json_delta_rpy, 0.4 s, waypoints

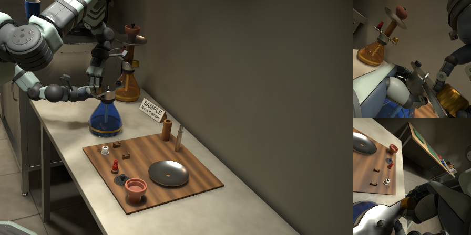R 405 -227 201, 1 -1 -100, -97 -23 0, 23, tips 12 18 104, 21 54 105, 5 54 105, -8 36 47. L 469 -234 156, -1 -100 0, -100 1 -1, 50, tips 13 -7 104, 18 -69 106, 4 -69 105, -10 -67 103. Base. Camera -751 -937 834, 84 28 -46, 39 -91 15

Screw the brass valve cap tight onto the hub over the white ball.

{"right": {"rotation": {"roll": 0.6, "pitch": 0.7, "yaw": -32.2}, "grip": 0.29, "thumb": {"thumb_x": 0.0, "thumb_y": -0.9, "thumb_z": -0.2}, "index": {"index_x": 0.1, "index_y": 0.9, "index_z": 0.0}, "middle": {"middle_x": 0.3, "middle_y": -0.5, "middle_z": 0.1}, "ring": {"ring_x": 0.0, "ring_y": -0.9, "ring_z": 0.8}}, "left": {"position": {"x": -0.6, "y": 0.2, "z": -6.3}, "rotation": {"roll": 0.8, "pitch": 0.5, "yaw": 0.5}, "grip": 0.44, "thumb": {"thumb_x": 0.5, "thumb_y": -37.6, "thumb_z": -9.0}, "index": {"index_x": -1.6, "index_y": 19.4, "index_z": -3.2}, "middle": {"middle_x": -1.2, "middle_y": 11.3, "middle_z": -2.8}, "ring": {"ring_x": 0.0, "ring_y": 5.1, "ring_z": -0.5}}, "base": {"forward": 0.0, "left": -0.3, "turn_left": 0.0}}
